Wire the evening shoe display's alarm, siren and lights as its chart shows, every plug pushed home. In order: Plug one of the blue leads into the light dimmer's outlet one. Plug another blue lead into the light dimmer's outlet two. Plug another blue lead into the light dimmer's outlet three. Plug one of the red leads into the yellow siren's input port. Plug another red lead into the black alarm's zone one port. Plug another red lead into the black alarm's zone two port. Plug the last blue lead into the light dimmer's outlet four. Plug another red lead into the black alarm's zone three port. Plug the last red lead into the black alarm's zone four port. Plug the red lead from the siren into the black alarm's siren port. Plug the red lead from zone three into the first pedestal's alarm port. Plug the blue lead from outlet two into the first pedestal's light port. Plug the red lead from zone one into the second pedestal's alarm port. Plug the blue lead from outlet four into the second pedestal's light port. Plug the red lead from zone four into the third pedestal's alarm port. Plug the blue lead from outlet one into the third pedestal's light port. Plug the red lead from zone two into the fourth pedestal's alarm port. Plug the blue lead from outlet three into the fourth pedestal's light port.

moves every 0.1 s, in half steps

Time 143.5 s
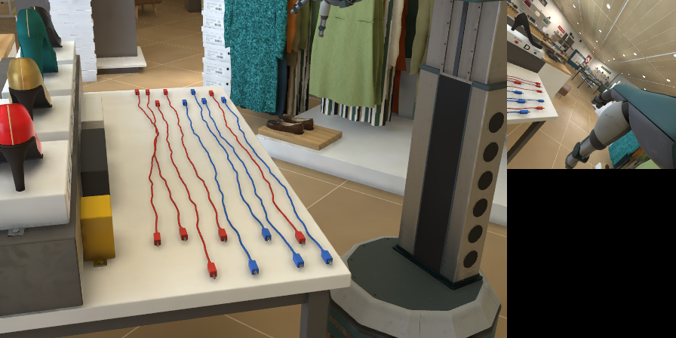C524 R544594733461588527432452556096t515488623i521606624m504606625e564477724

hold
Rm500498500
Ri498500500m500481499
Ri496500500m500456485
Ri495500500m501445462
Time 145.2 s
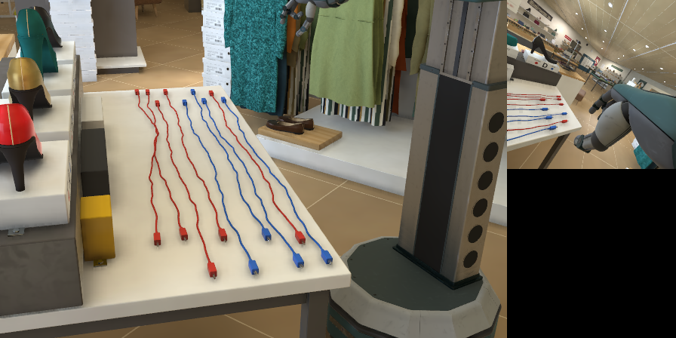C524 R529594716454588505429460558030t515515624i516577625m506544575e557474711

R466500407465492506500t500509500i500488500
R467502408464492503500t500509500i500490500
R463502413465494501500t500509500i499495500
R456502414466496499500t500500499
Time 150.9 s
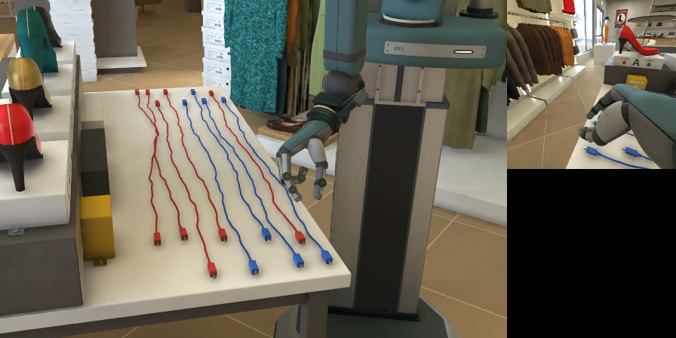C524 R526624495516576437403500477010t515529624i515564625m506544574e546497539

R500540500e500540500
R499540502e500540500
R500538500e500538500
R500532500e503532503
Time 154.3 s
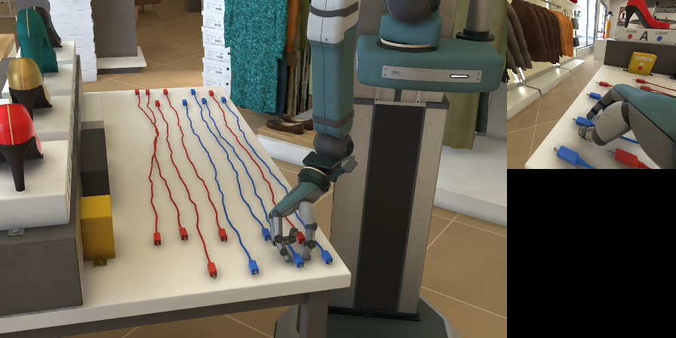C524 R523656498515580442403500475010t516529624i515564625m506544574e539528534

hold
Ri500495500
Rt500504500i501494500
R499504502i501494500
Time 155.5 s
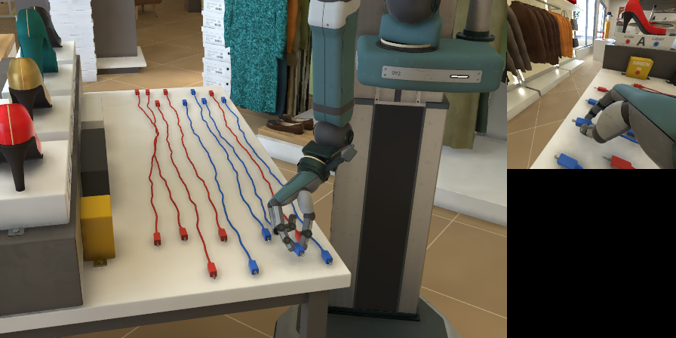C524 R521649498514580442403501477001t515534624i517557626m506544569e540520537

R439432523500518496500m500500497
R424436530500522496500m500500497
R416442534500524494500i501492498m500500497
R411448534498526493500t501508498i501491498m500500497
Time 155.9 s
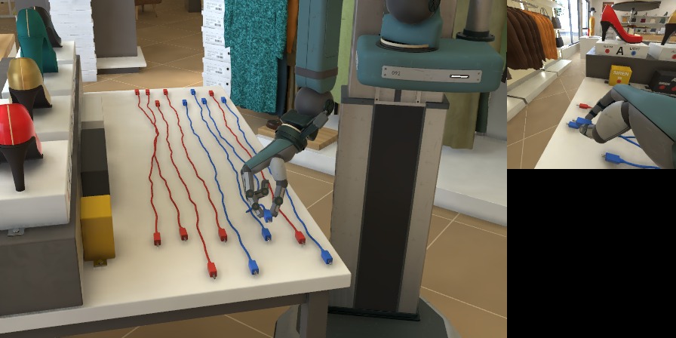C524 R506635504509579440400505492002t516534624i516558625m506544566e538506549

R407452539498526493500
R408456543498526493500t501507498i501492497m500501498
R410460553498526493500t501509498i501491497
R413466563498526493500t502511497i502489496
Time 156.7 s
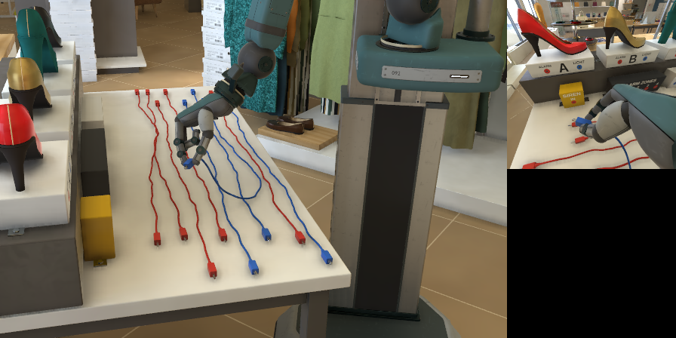C524 R470621529492577436407517532002t516534624i516557626m507545563e532496571

R450508601497530492500t501516495i502484494
R456516605497530492500t502517494
R460520607497530492500i503484494
R465520606497530492500
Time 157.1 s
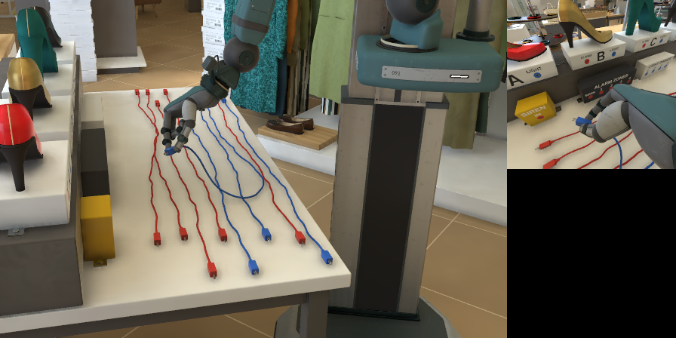C524 R460624550482576437418524552002t516535624i516557626m507545563e527498580

R467520607496530494500
R465520606496530494500
R465520606496530494500
R467522607494530493500
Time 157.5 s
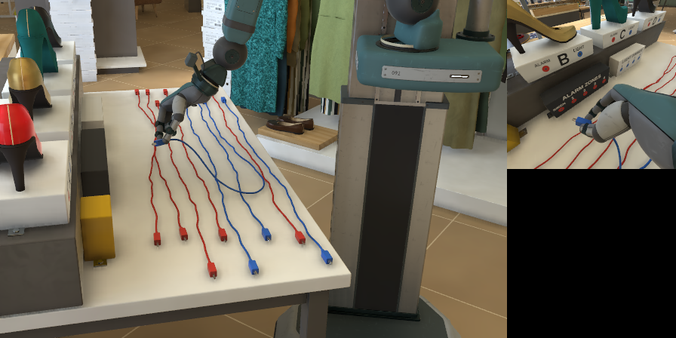C524 R452628572472574439433530567002t516535624i516557626m507545563e522501590

R467520607496530494500
R467520607496528494500
R465520606495528496500
R465520606495528496500
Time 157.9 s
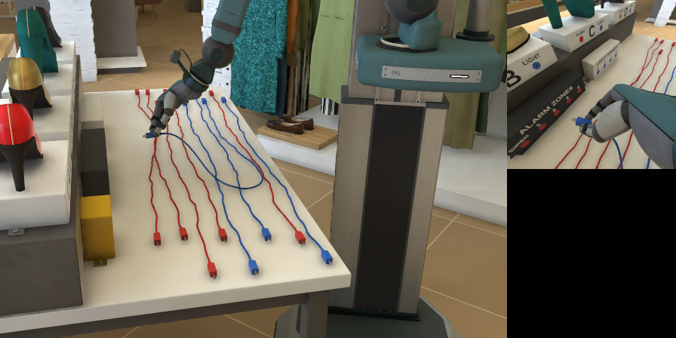C524 R444633594463573443450536579001t516535624i516557626m507545563e518506601

R465520606495528496500
R467520607495526496500
R465522605495524496500
R460524602495522496500
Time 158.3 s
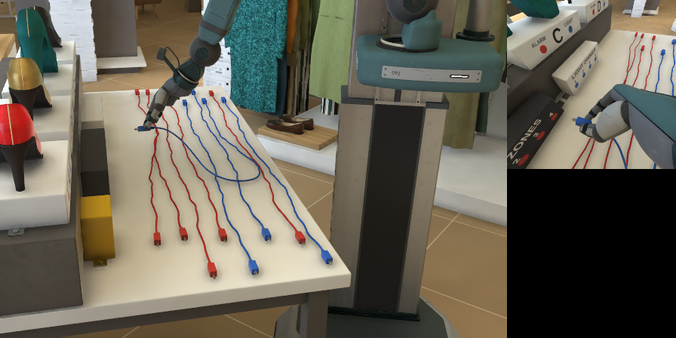C524 R436637616455572448468541585001t516535624i516557626m507545563e515512612

R451528597497520497500
R447532586496518499500
R448534557496512499500
R451532526
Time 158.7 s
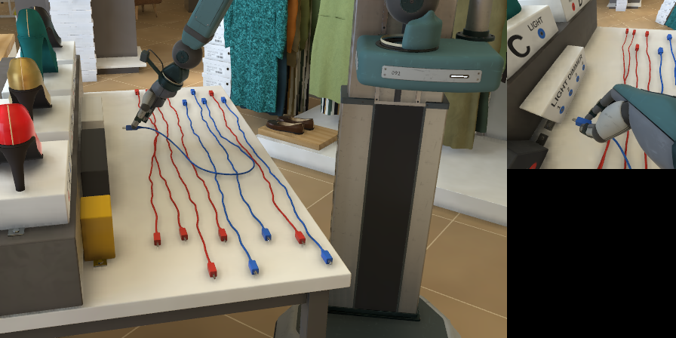C524 R425644633450572452480545587001t516535624i516557626m507545563e511525619

R461526506
R472518500
R484510498t502513496i502486495
R492504499500500500500t501508498i501491497
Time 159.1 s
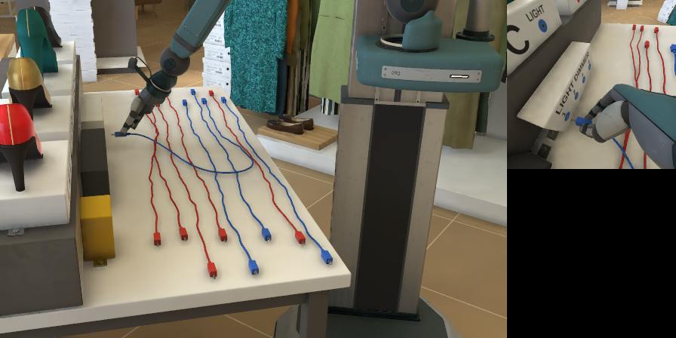C524 R418649634450572451479545587002t516535624i516557626m507545563e508532619

Rt501506498i501492497
Rt501507498
R500500500
Ri501493498
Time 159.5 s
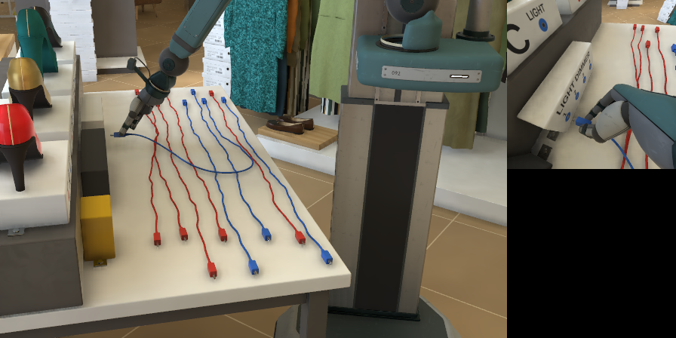C524 R418649634450572451480545587003t517534624i516557625m507545563e508533619

hold
hold
R497504501503496499500
R492508503503494497500
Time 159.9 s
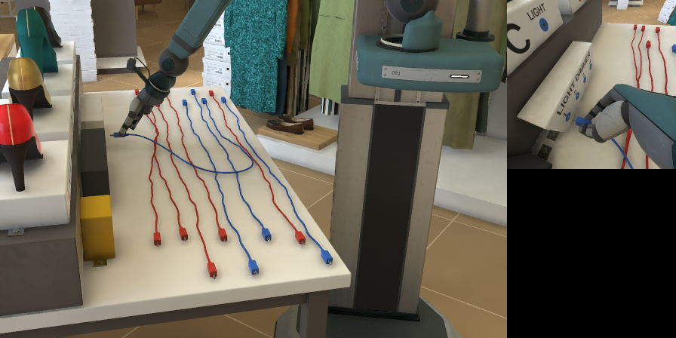C524 R417649634451572451479544587003t517534624i516557626m507545563e508533619

R489506500
R488502497
R490500498
R490498498
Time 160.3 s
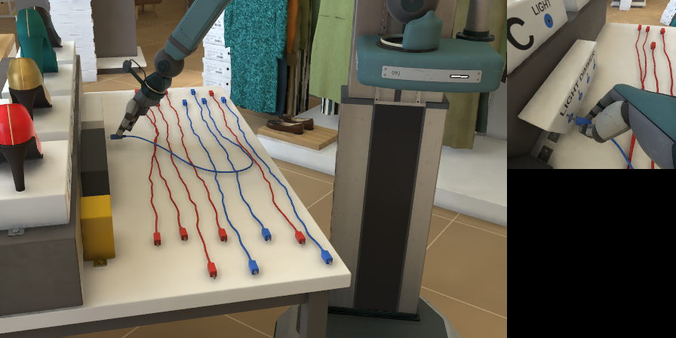C524 R415650634453573451478544587003t517534624i516557626m507545563e507536619

R493500497498502499500
R493500497
hold
Rt501508498i501491497
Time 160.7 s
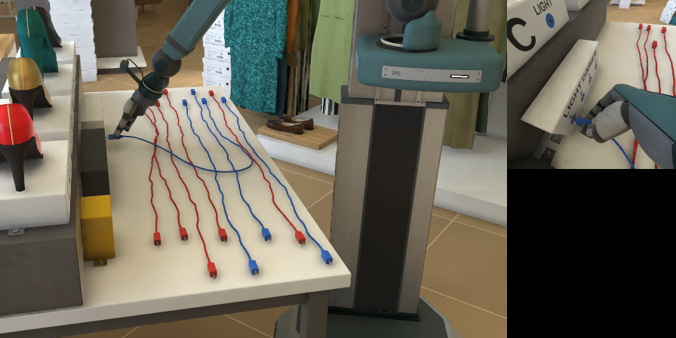C524 R414650633453573451479545587003t516534624i516557626m507545563e507537619

R498498499500500500500t501510497i501490496
Rt502512497i502488496
Rt502517494i503484493
R494500498498502499500t503525490i505475489m500500501
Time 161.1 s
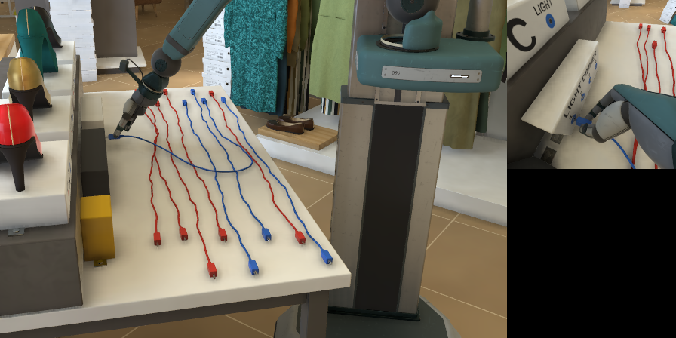C524 R414650633453573450479545587002t516535624i516557625m507545563e507537619

R491500496497504497500t504528487i506472486
R487498495495506496500
R483496493495506496500m500500499
R483498493495506496500t505527488
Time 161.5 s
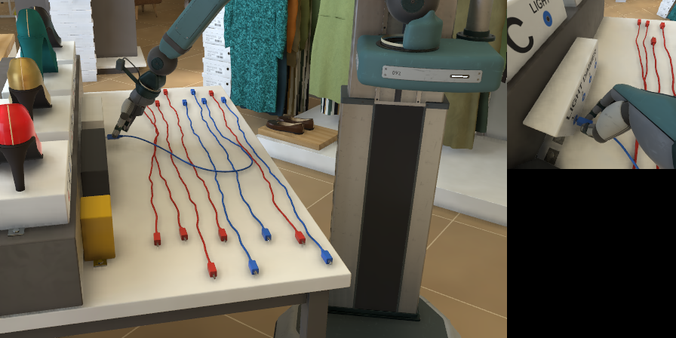C524 R413650633453573450484549586000t515536623i516557625m507545563e507538619

R481498493496504499500
R481498493498502499500
R486500492498502499500
R486498492498502499500
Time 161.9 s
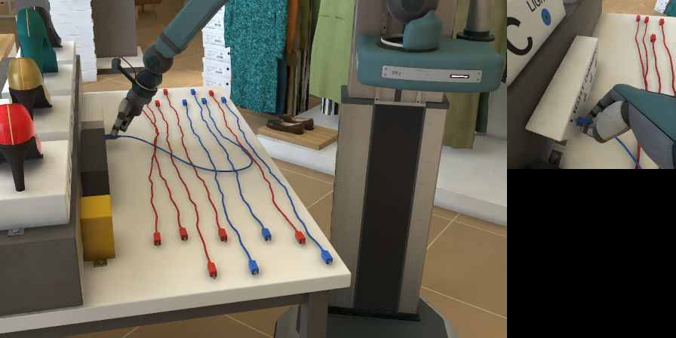C524 R411650632453572449487551585000t514537623i516558626m507545562e506540618

hold
R487498495502496505500
R488498497507492509500t505526488i506470485
R494500500508492507500
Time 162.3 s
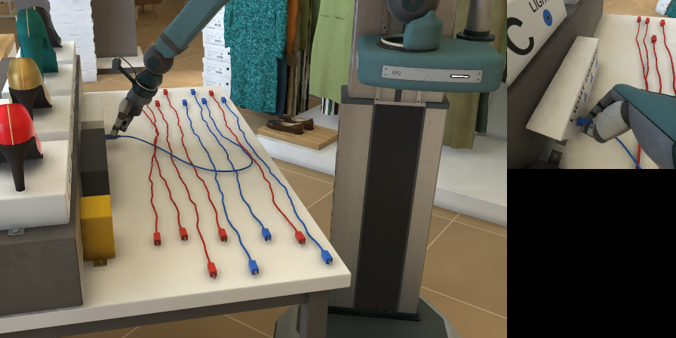C524 R411650632453572450485550585000t514537623i516558626m507545562e506539618

R500500500506494507500
R502500501506494507500
R504500501507494505500
R504500501503496503500
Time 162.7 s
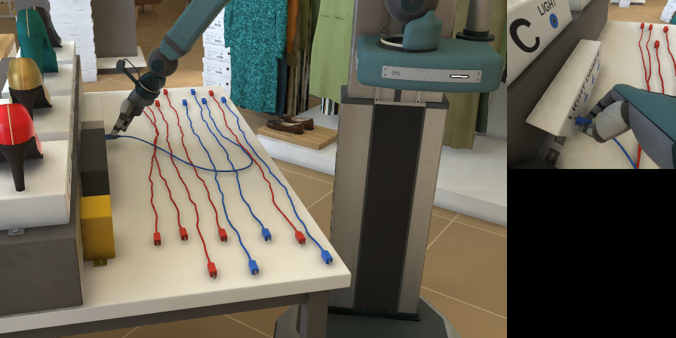C524 R412650633453573450478545587000t516536623i516557625m507545562e507538619

Rt500520492i504478490
Rt499516494i503481492
R502500501t500519493i504479491
Rt500515495i503484494
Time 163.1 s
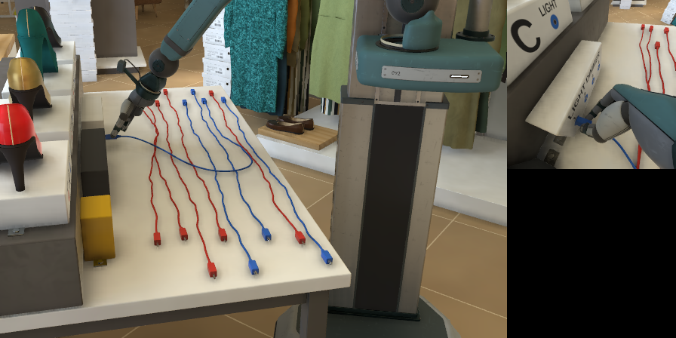C524 R412650633452573450478545587001t516535624i516557625m507545562e507538619

R500500500t500505499i501495499
R498500499t501499500i501502500
Rt500497500i500504500
R501498503t500496500i500506500m500500501
R511484511t499495500i499506500m500500502
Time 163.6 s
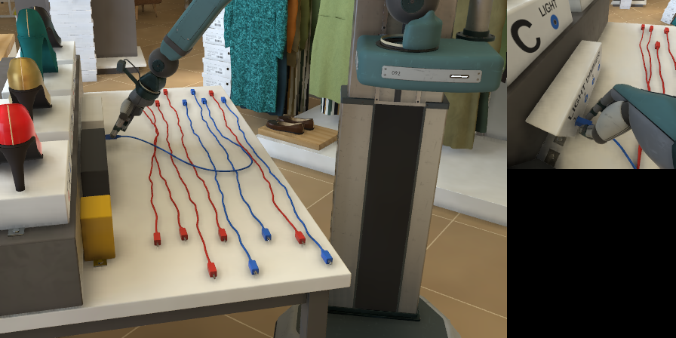C524 R412650633452573450478545587007t516532624i516561626m507545563e507538619

R522468515500502500500i499504500m500499507
R536456508t500498500m500499505
R547456489502498501500m500499507
R554470455504490501500i500499500m500500505
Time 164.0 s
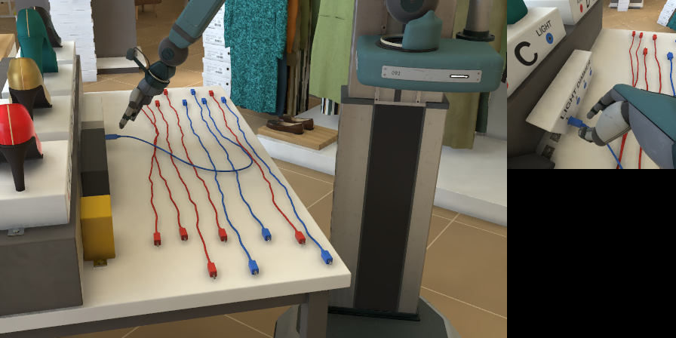C524 R419642634452573451478544587011t515529624i515566626m507544569e510526619

R555486425506482502500m499500505
R554494412506480502500
R552498406506478502500
R552500406506476502500m500500501
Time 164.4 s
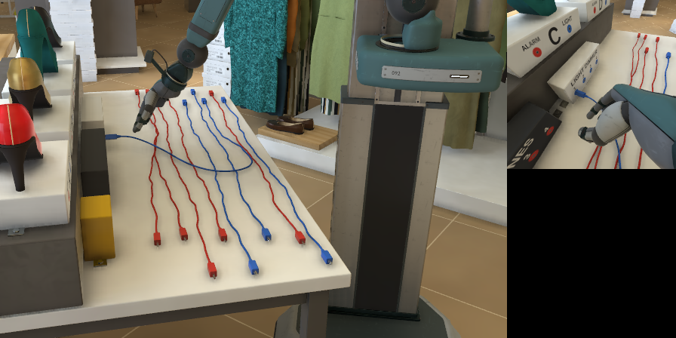C524 R432640617457574448465539585011t515528624i515565626m506544574e513516612

R550502406507476505500
R551502404507474505500
R551502404507474505500
R551502404507472505500
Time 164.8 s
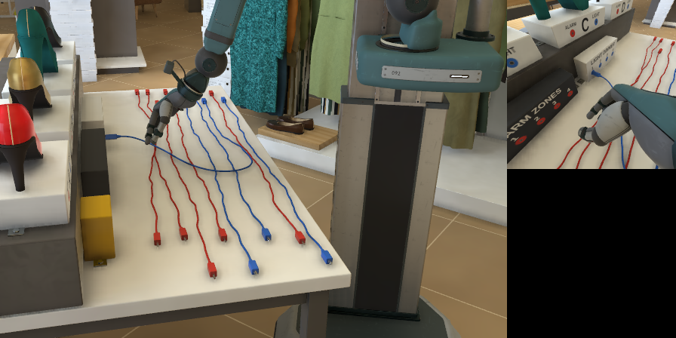C524 R443640597465575445448533579011t515528624i515565626m506543574e514512603

R551500404507472505500
R551500404507472505500
R551502404507470505500
R551502404506470507500
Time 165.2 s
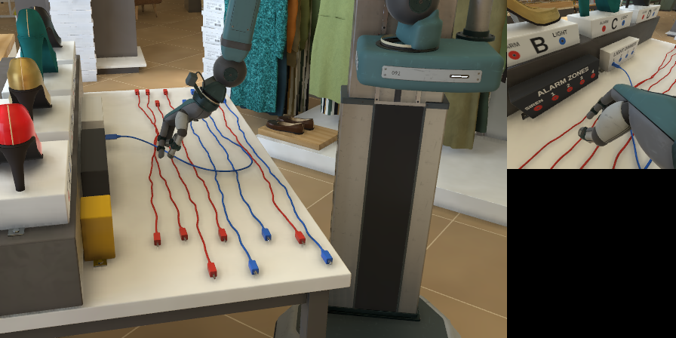C524 R455640577474578442431527567011t515528624i515565626m506543574e516510592

R551500404506468507500
R551500404508468507500
R553500405505468509500
R553502403505468509500
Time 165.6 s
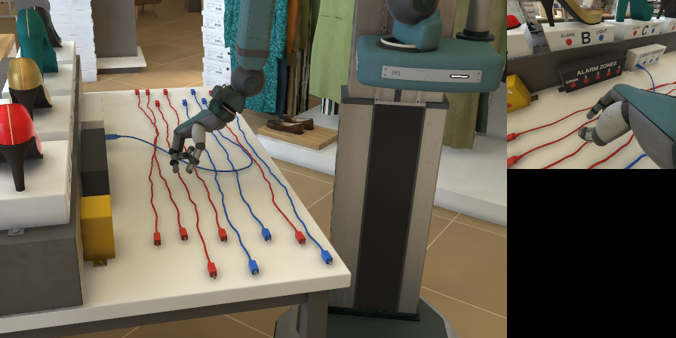C524 R466641558483580442415519550011t515528624i515565626m506543574e518509581

R553502403506468507500
R553502405506468507500
R553500405505468509500
R553500403503468508500
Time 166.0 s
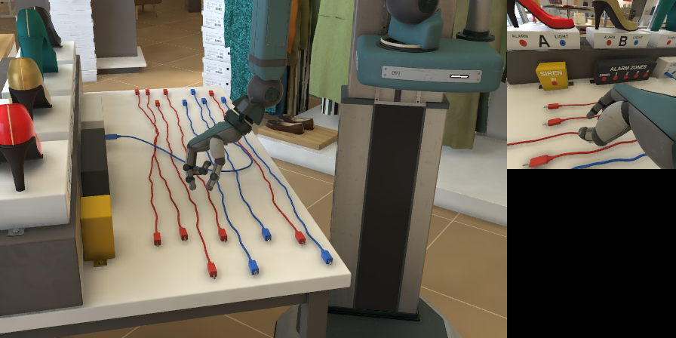C524 R477641538493582443405512528011t515528624i515565626m506543574e522510568

R555500403503468508500
R555502403503468508500
R554504405503468508500
R554508405502470507500
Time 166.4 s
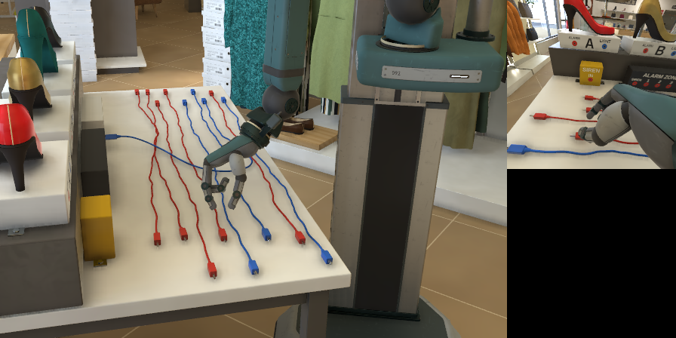C524 R489642518502583445400505505011t515528624i515565626m506543574e528511556

R553512409502472507500
R544518425500476506500
R535524445500484504500
R524522462499490502500
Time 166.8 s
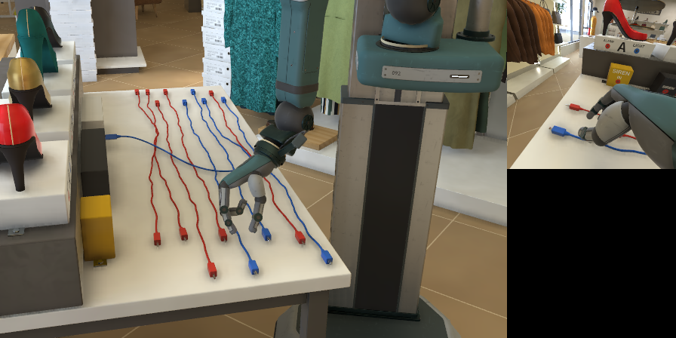C524 R498645502507584446401501487011t515528624i515565626m506543574e533516547

R516518476499494502500
R509512488500496500500
R505506493500498500500
R501502496
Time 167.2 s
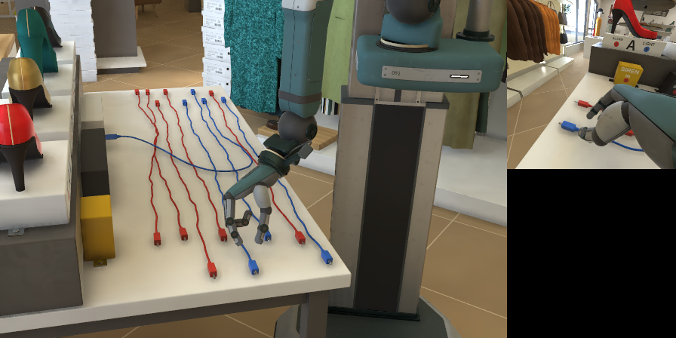C524 R501648499509584447401500484011t515528624i515565626m506543574e533519544

hold
hold
R501502496500498500500
R504516480504494501500
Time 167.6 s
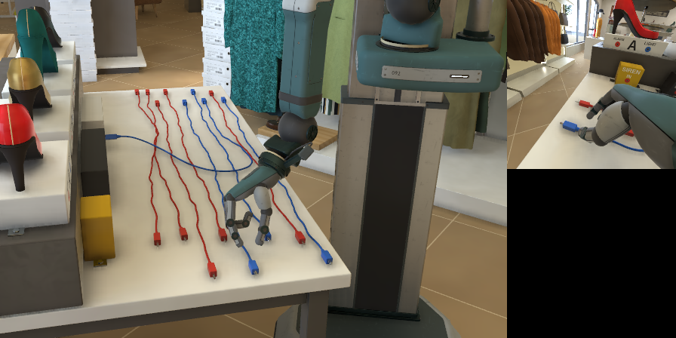C524 R501649498509584447401500483011t515528624i515565626m506543574e533519544

R508530464506490500500
R507532466504492500500
R505524476502494501500
R503516488
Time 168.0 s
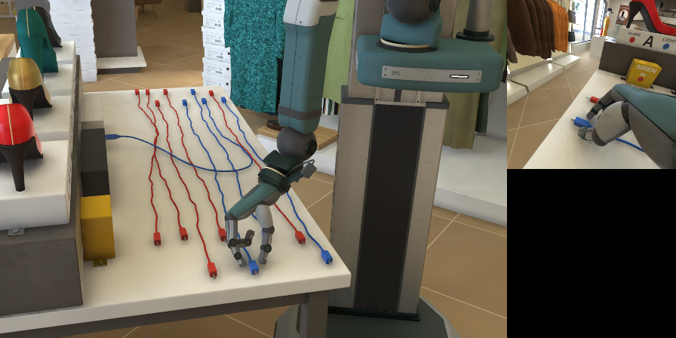C524 R502655492512586450403500477011t515528624i515565626m506543574e534525540

R502510494
hold
hold
Rt499504500i500494500
R501502498500500500500
